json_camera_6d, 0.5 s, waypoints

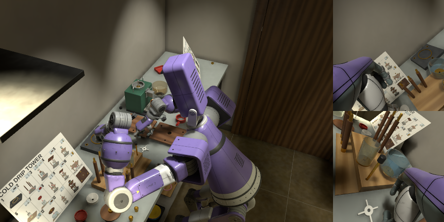R -135 154 1735, 0 77 64, -92 25 -31, 22, tips 16 21 106, 17 72 108, 7 43 74, -10 40 66. L -256 143 1285, -1 77 64, 85 35 -40, 43, tips 15 -18 124, 24 -75 126, 6 -76 125, -10 -40 66. Base. Camera 1313, 1 -77 -64
{"right": {"position": [-0.135, 0.154, 1.735], "rotation": [0.395, 0.586, -0.708, -0.918, 0.249, -0.307], "gripper": 0.022, "thumb": [0.016, 0.021, 0.106], "index": [0.017, 0.072, 0.108], "middle": [0.007, 0.043, 0.074], "ring": [-0.010, 0.040, 0.066]}, "left": {"position": [-0.256, 0.143, 1.285], "rotation": [0.531, -0.537, 0.656, 0.847, 0.345, -0.404], "gripper": 0.043, "thumb": [0.015, -0.018, 0.124], "index": [0.024, -0.075, 0.126], "middle": [0.006, -0.076, 0.125], "ring": [-0.010, -0.040, 0.066]}, "base": [0.000, 0.000, 0.000]}

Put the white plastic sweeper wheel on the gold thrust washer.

{"right": {"position": [-0.132, 0.212, 1.766], "rotation": [0.413, 0.580, -0.703, -0.911, 0.256, -0.324], "gripper": 0.022, "thumb": [0.016, 0.021, 0.106], "index": [0.016, 0.073, 0.107], "middle": [0.006, 0.044, 0.074], "ring": [-0.010, 0.040, 0.066]}, "left": {"position": [-0.256, 0.143, 1.285], "rotation": [0.531, -0.537, 0.655, 0.847, 0.346, -0.404], "gripper": 0.042, "thumb": [0.015, -0.019, 0.124], "index": [0.024, -0.075, 0.126], "middle": [0.006, -0.076, 0.125], "ring": [-0.010, -0.040, 0.066]}, "base": [0.000, 0.000, 0.000]}
